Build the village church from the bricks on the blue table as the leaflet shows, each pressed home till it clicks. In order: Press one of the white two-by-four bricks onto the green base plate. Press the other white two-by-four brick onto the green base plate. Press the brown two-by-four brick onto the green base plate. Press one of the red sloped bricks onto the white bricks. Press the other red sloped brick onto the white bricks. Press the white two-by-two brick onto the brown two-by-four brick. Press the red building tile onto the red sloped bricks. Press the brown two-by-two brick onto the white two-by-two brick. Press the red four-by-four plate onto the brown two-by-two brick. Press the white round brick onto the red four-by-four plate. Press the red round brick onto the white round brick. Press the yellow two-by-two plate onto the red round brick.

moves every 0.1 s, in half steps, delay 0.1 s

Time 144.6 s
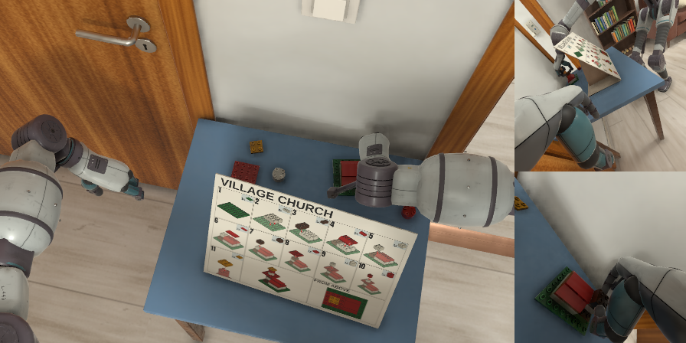C567 R564847398531595502500498600014t525534633i526580636m509556579e659777344 L410837377500600500401500512050t521490653i521394655m509446593e391758278

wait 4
R501500498
R499498498
hold
hold
R500502500
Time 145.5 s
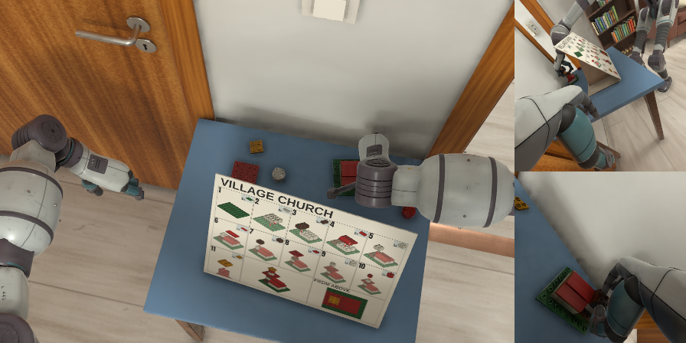C567 R564846397531595502500498600014t525534633i526580636m509556579e658777344 L410837377500600500401500512050t521490653i521394655m509446593e391758278

hold
R502504501
hold
hold
R500502500
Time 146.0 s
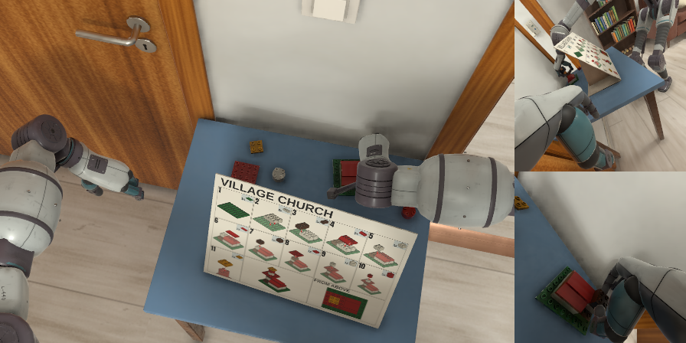C567 R564847397531595502500498600014t525534633i526580636m509556579e659777344 L410837377500600500401500512050t521490653i521394655m509446593e391758278

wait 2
R500506500
R500512500501500498500
R500514500
R500518500
R500520500
R500520500t500512496i503484492
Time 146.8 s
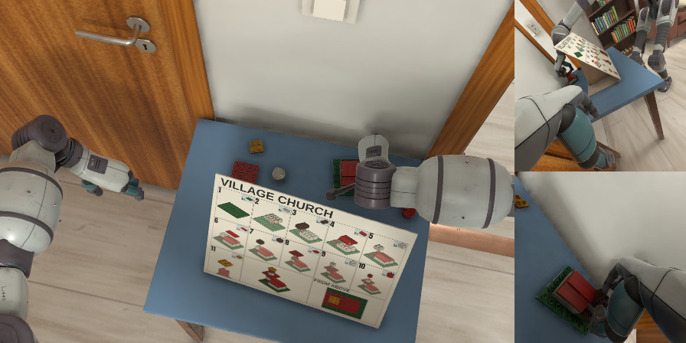C567 R564848397531595502500497600014t525534633i526580636m509556579e658778344 L410837377500600500401500512050t521490653i521394655m508446593e391758278

Rt501513496i503483492
R502518501t501515494i503482492
R502510501i504481492
R502504501t502516494i504481491
Re499492502
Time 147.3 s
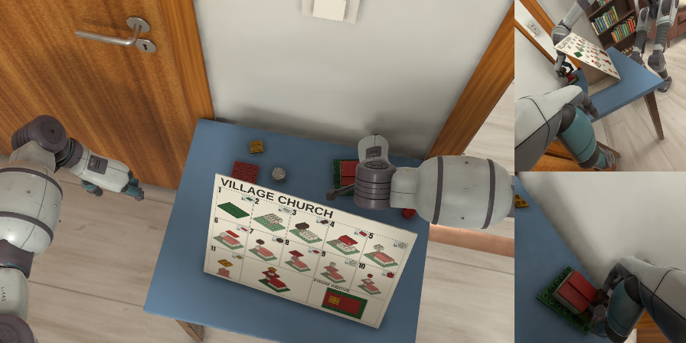C567 R564848397531595502500498600014t525534633i527580636m509556579e658778344 L410837377500600500401500512050t521490653i521394655m509446593e391758278

R500504500
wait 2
Rt501514495i502483492
R500502500t500507498i500492497
R500500500t500499500i500499500
R500500500500500500500i500501500
R500498500t500499500
R500494500t500499500i500501500
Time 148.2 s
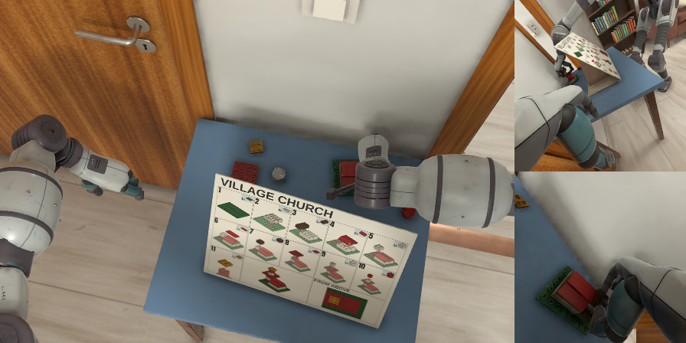C567 R564848397531595502500498600016t525533633i527581636m509556579e658777344 L410837377500600500401500512050t521490653i521394655m509446593e391758278

R500486500t500498500i500501500
R500458500t500494501i500505499m500500501
R500428500t500490501i499511499m500499506
R492400500499494502500t497490505i497512502m500498509e508458502
R473394498499486504500t495491510i496511508m500498509e502450507
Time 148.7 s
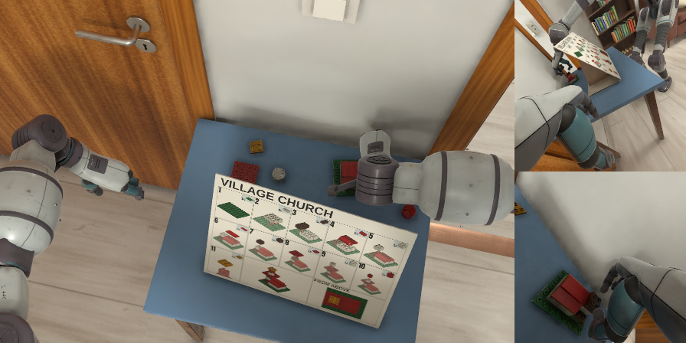C567 R564837397531595503500497600028t525524635i527590635m509555582e659772344 L410837377500600500401500512050t521490653i521394655m509446593e391758278

R437420500499470512500t496491514i496509513m500500507
R400462500496454520500t499494512i497506512m500500505
R382496503493442523500t501497506i499503507e480508511
R378512504491438522500t499497502m500500502e475512514
R378518504489440524500t498500500i500500501e473516515
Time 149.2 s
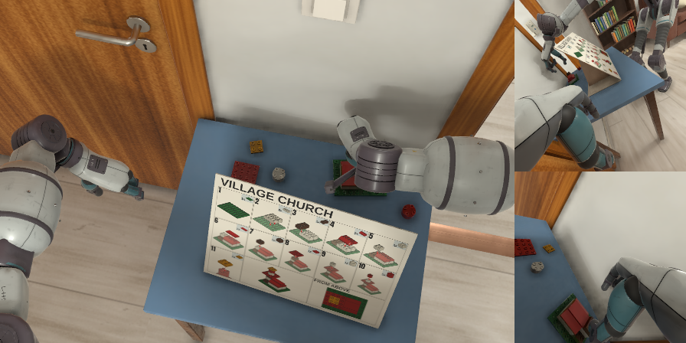C567 R542824398517598508464499593044t522514650i522602651m509554592e655769347 L410837377500600500401500512050t521490653i521394655m509446593e391758278

R376520503487440523500t499501499e461520520
R376518505483440522500t500502499e446520526
R375520507481438522500t502500499e437522529
R374520509480438519500t501499500
R374522509480440517500t501499500
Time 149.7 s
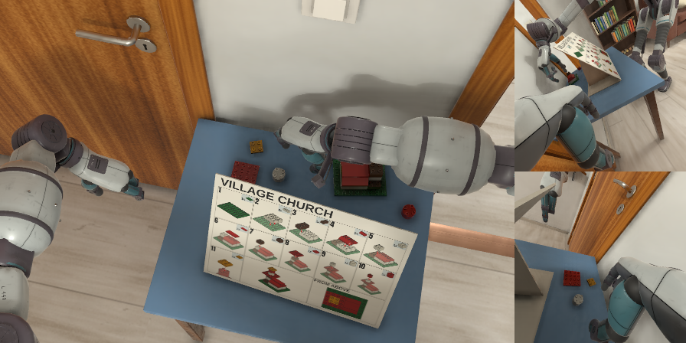C567 R509829398499600497421501561043t521514650i522602651m509554593e639774355 L410837377500600500401500512050t521490653i521394655m509446593e391758278

R379534508479444515500t500501500
R390554507480450511500t500501500
R424574505486466506500t499500500e405554512
R458582502493482504500t500499500e444546500
R487564502
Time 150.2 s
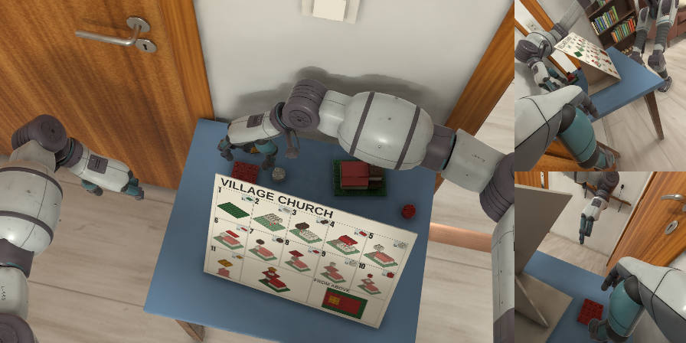C567 R483841399496598479403501524043t521515650i522602651m509554593e613785360 L410838377500600500401500512050t521490653i521394655m509446593e391758278

R498542499
R502518501t498500500
R501508498
hold
hold
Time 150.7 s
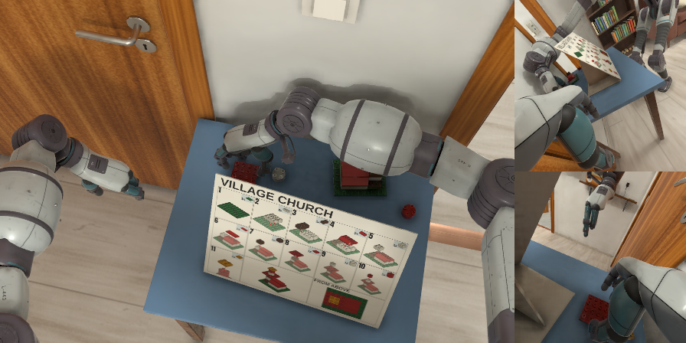C567 R482849399495598479403500523044t520514650i522602651m509554593e612789359 L410837377500600500401500512050t521490653i521394655m508446593e391758278

hold
R501508502500498500500
R503518505
R503528503500498500500
R501530502
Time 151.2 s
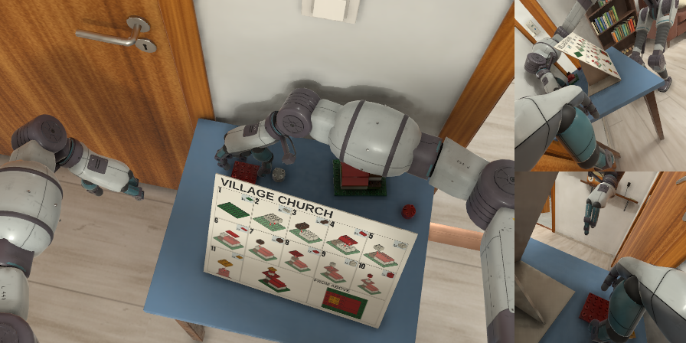C567 R483852399496598479402500522043t520514650i522602651m509554593e612790359 L410837377500600500401500512050t521490653i521394655m509446593e391758278

R500528500
R500520500
R500512500
R500508500
R500506500t501501500
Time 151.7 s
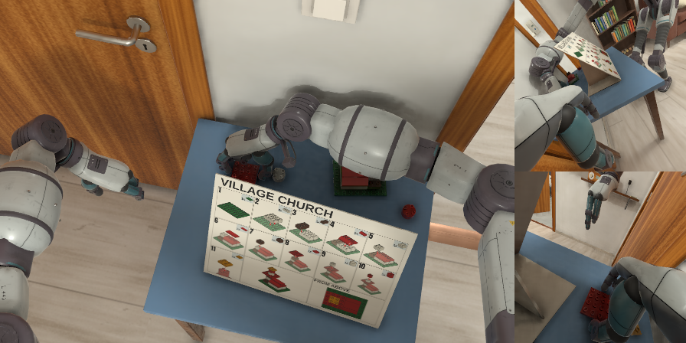C567 R483857399496598479402500521043t520514650i522602651m509554593e611793358 L410837377500600500401500512050t521490653i521394655m509446593e391758278

Rt500501500
hold
Rt500499500
R498506499t500500499
hold
Rt501502498i500498497
R501508498t503506492i501495492
R501510498t503506491i501496492
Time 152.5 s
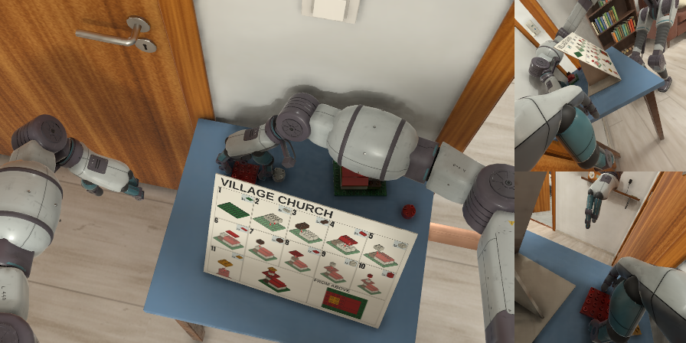C567 R483857399496598479402501521042t521515648i522600649m509554593e611793358 L410837377500600500401500512050t521490653i521394655m509446593e391758278

R500510500t502505491i501496492
R499508502t501503494i501498496
R500508500t500506499i501494498m500500499
R500506500t500500498i500500498m500500501
Rt500502500i500497499m500500499
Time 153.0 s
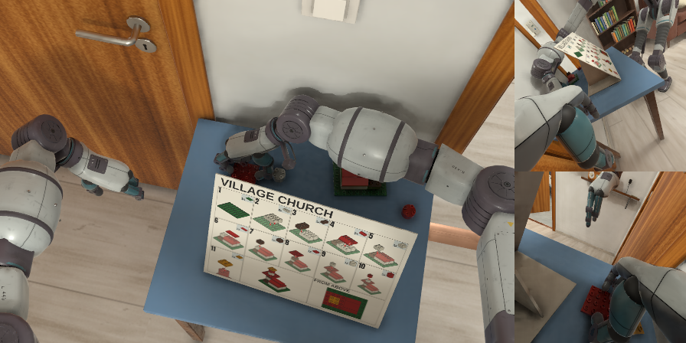C567 R483859399495598479402500521032t523522638i523595640m509554592e611794357 L410837377500600500401500512050t521490653i521394655m509446593e391758278

Rt500508499i501492499m500500497
Rt501513498i502487498m500499496
Ri502488498m500500496
R500502500m500500496
R501496498m500500496e501488504
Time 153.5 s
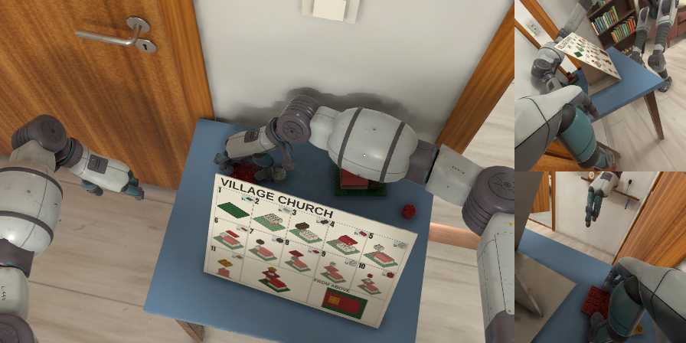C567 R483859399495598479402500521032t524522638i524595640m509554588e611794357 L410837377500600500401500512050t521490653i521394655m508446593e391758278

R501488498t500512497m500500496
R504478499500502500500
R521462494500514500500m500500496
R545448488500526500500
R580446484500534500500t501513497m500500496
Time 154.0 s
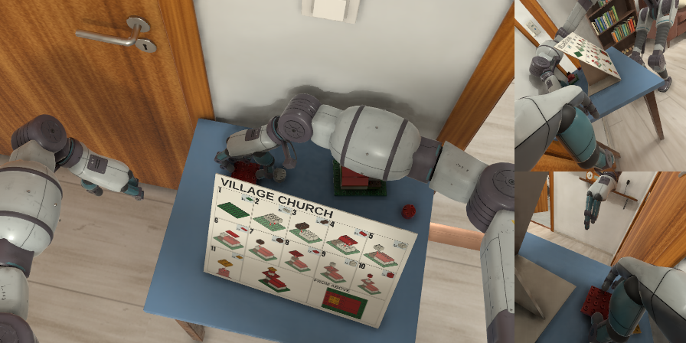C567 R485853398494598479404500528032t524522638i524595640m509554582e619789358 L410838377500600500401500512050t521490653i521394655m509446593e391758278

R608454482500538500500e625460472
R623460486500540500500m500501498e632462462
R624464489498542499500e627474452
R622472490496554499500e618502439
R621474494498570499500e609506434
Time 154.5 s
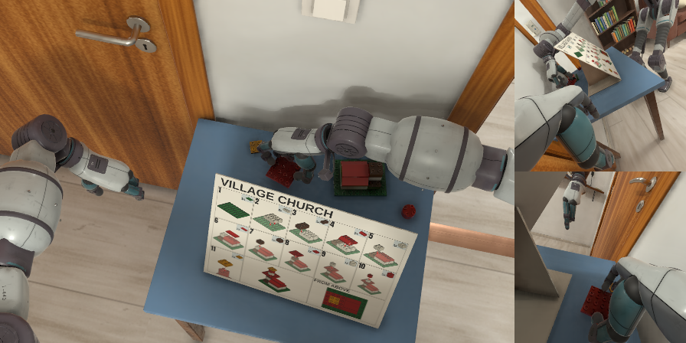C567 R514842395487598483420500560033t524522638i524595640m509555579e651782347 L410837377500600500401500512050t521490653i521394655m509446593e391758278

R621480494498580499500
R621486492498584499500
R623488494498582499500
R625488499498576499500e564488446
R612490510499556498500e555476456
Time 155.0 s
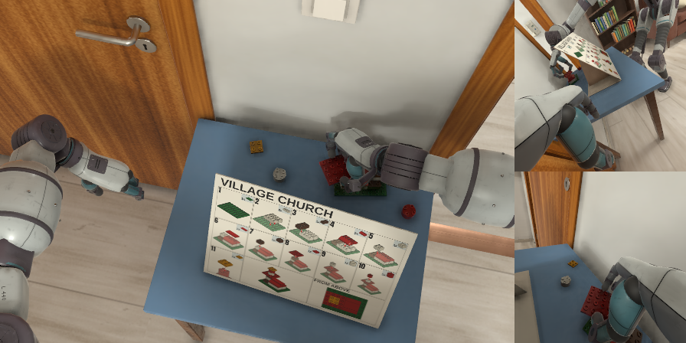C567 R545837394477597495479500598033t524522638i524595640m509555579e674781331 L410837377500600500401500512050t521490653i521394655m509446593e391758278

R591494518501532496500
R557506519499512496500
R528518512
R509520505
R503514503501500498500
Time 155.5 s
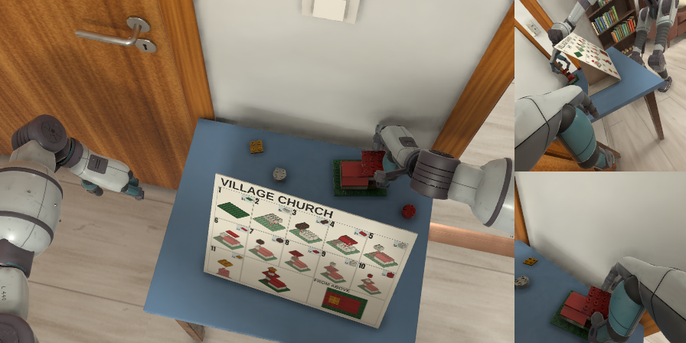C567 R562838397478598499500501600033t524522638i524595640m509555579e680779325 L410837377500600500401500512050t521490653i521394655m509446593e391758278

R502506501
hold
hold
hold
hold
R503508497503502505500
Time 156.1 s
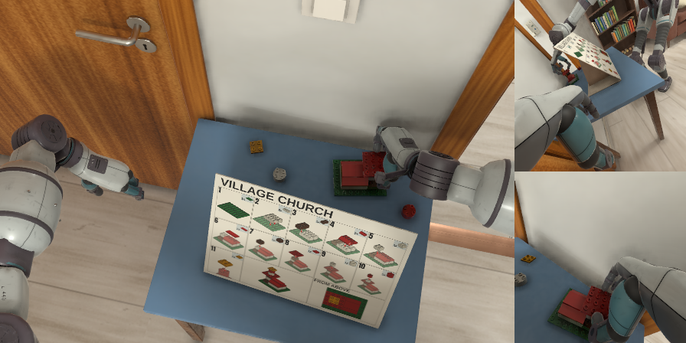C567 R562839398479598500500500600033t524522638i524595640m509555579e680779325 L410837377500600500401500512050t521490653i521394655m509446593e391758278

R506512495503502509500
R506514495
R502508499
R501508498502500501500
R500504500
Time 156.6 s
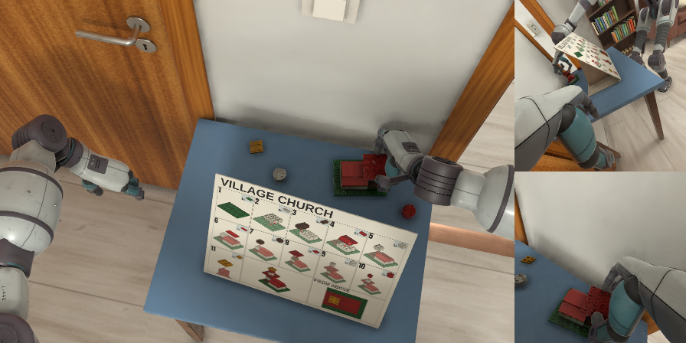C567 R563841397474597501501499600033t524522638i524595640m509555579e682780322 L410837377500600500401500512050t521490653i521394655m509446593e391758278

R500504500
hold
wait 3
R498500499
R498498499
hold
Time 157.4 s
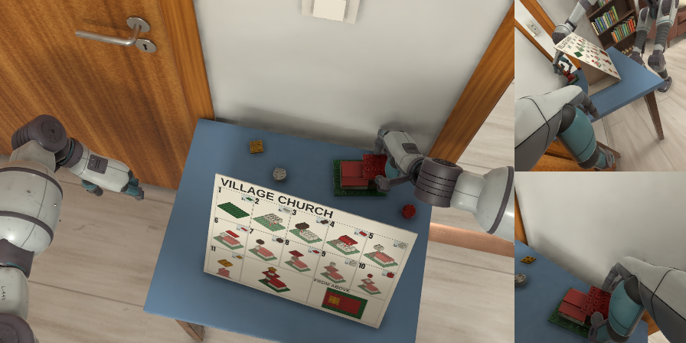C567 R563842397474597502501498600033t524522638i524595641m509555579e682780322 L410837377500600500401500512050t521490653i521394655m508446593e391758278

hold
R500502500
hold
R500504500
hold
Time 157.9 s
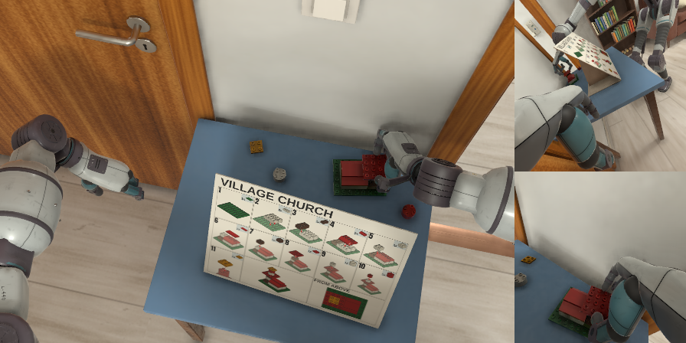C567 R562842397474597502501498600032t524522638i524595640m509555579e682780322 L410837377500600500401500512050t521490653i521394655m509446593e391758278

hold
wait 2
R500506500
R500510500502500499500
R500512500
R500516500
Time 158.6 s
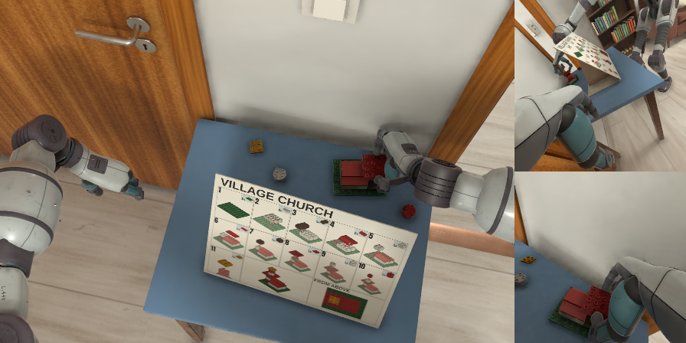C567 R563842397475597503501497600032t524522638i524595640m509555579e682781322 L410837377500600500401500512050t521490653i521394655m508446593e391758278

R500518500
R500520500
R500520500498502499500
R500522500
hold
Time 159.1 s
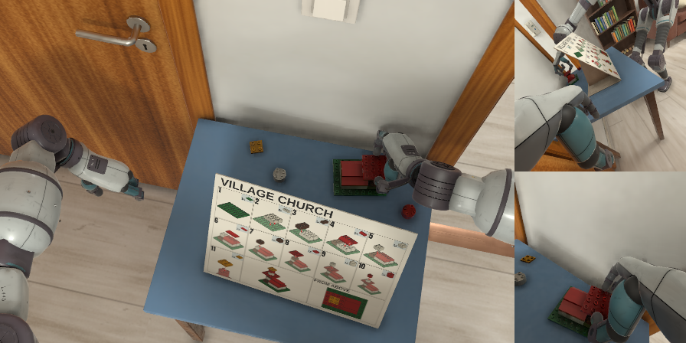C567 R562843397475597504501496600033t524522638i524595640m509555579e682781322 L410837377500600500401500512050t521490653i521394655m508446593e391758278

hold
R500512500t500512498m500501500
R500506500498500499500t500511498i501488497
R500504500
Ri501489497
R500504500
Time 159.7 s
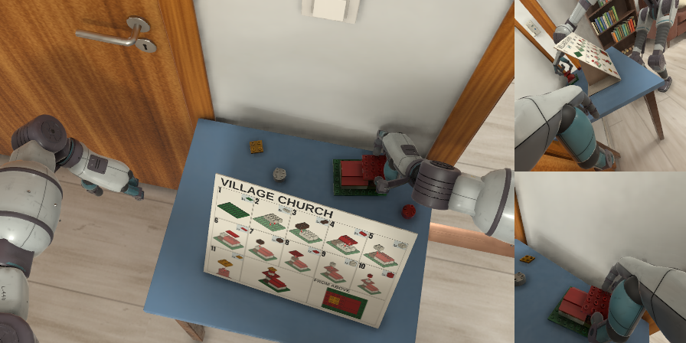C567 R562843397475597504501497600033t524522638i524595640m509556579e682781322 L410837377500600500401500512050t521490653i521394655m509446593e391758278

hold
Rt500508498i501492498
R500502500t500503500i500497500
R500500500500500500500t500500501i500500501
R500498500t500499502i500501502
R500496500t498499502i499502503
R500490500t498498503i499502503
R498480499t499496506i499503505m500500501e501488502
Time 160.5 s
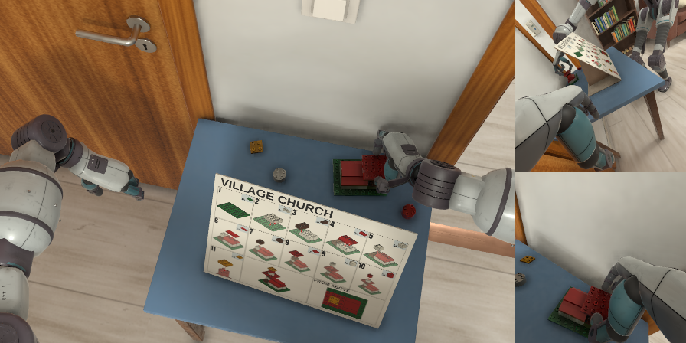C567 R562842397475597503501497600036t523520640i523597643m509556579e682781322 L410837377500600500401500512050t521490653i521394655m509446593e391758278

R494460500500496500500t499495508i498504506m500499506e500478506
R485446502501488496500i499503504m500500507
R455464505501460490500m500500507
R421492506501434484500m500500507
R402512509503420482500m500499506
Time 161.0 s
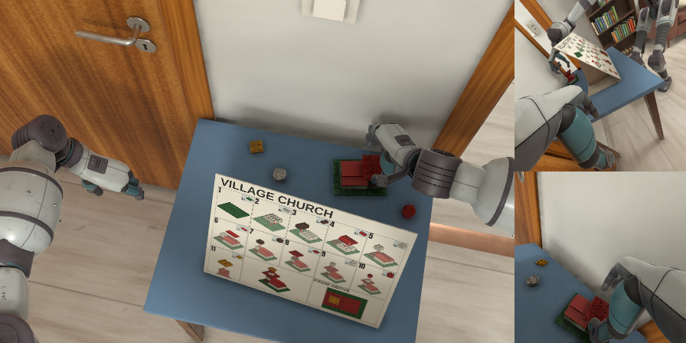C567 R554834397481598498475497597042t522515648i522601649m509555588e678778328 L410837377500600500401500512050t521490653i521394655m509446593e391758278

R400516508507416483500t500500499m500499505e432504561
R401518504511416484500e428498562
R401516502513416485500
R401516502514416487500
R401518502515416490500
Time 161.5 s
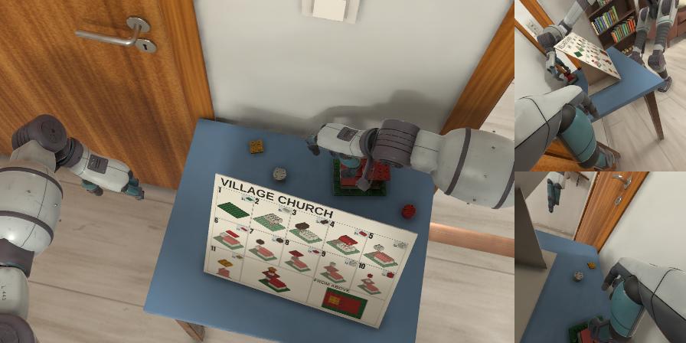C567 R529838398499600500416499554041t522516647i522601649m509554593e658779343 L410837377500600500401500512050t521490653i521394655m509446593e391758278

R401520502519416493500
R406524501518420495500e412510545
R418526501517430499500
R435528502515442500500
R456526500510458501500
